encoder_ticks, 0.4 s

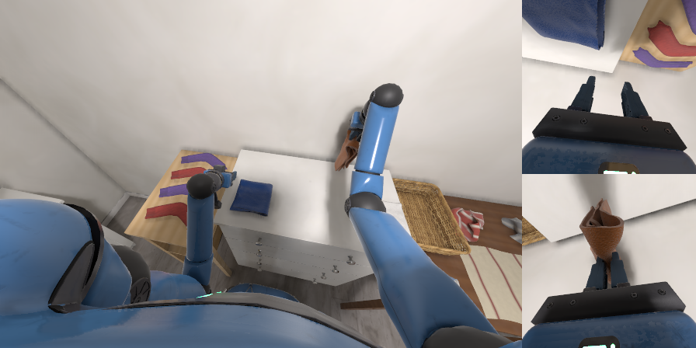R joints 2 52 83 -2 -112 3, 727 -247 625, 38 -4 -92, 10 99 0, 13. L joints 5 -2 139 3 -89 -3, 513 238 524, 75 0 -67, -1 100 0, 48. Torso joints 727. Base. Head 11 52. Camera 105 15 1084, 61 12 -78, 20 -98 0
2073,2641,2987,2028,775,2080,13,2101,2025,3634,2086,1033,2016,48,727,0,0,2048,2178,2635

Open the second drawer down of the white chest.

2076,2638,2996,2035,771,2078,7,2097,2022,3640,2083,1031,2018,48,727,-4,-3,2048,2179,2635
